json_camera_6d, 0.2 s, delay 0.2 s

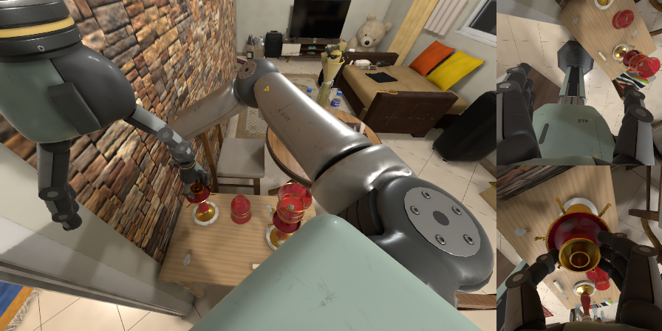R -217 97 769, 1 67 74, 33 -70 63, 54, tips 0 -37 145, 23 34 146, 0 35 146, -23 34 146. L -155 11 244, 0 67 74, 78 -46 42, 126, tips 0 76 145, 23 -74 147, 0 -74 147, -23 -74 147. Base. Camera 860, 0 -67 -74
{"right": {"position": [-0.217, 0.097, 0.769], "rotation": [-0.943, -0.243, 0.228, 0.333, -0.703, 0.629], "gripper": 0.054, "thumb": [0.000, -0.037, 0.145], "index": [0.023, 0.034, 0.146], "middle": [0.000, 0.035, 0.146], "ring": [-0.023, 0.034, 0.146]}, "left": {"position": [-0.155, 0.011, 0.244], "rotation": [-0.628, -0.575, 0.524, 0.778, -0.463, 0.425], "gripper": 0.126, "thumb": [0.000, 0.076, 0.145], "index": [0.023, -0.074, 0.147], "middle": [0.000, -0.074, 0.147], "ring": [-0.023, -0.074, 0.147]}, "base": [0.000, 0.000, 0.000]}

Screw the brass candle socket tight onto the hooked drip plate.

{"right": {"position": [-0.217, 0.101, 0.768], "rotation": [-0.924, -0.280, 0.261, 0.383, -0.689, 0.616], "gripper": 0.035, "thumb": [0.000, -0.006, 0.135], "index": [0.023, 0.018, 0.143], "middle": [0.000, 0.018, 0.143], "ring": [-0.023, 0.019, 0.143]}, "left": {"position": [-0.155, 0.011, 0.244], "rotation": [-0.628, -0.576, 0.523, 0.778, -0.464, 0.424], "gripper": 0.126, "thumb": [0.000, 0.076, 0.145], "index": [0.023, -0.074, 0.147], "middle": [0.000, -0.074, 0.147], "ring": [-0.023, -0.074, 0.147]}, "base": [0.000, 0.000, 0.000]}
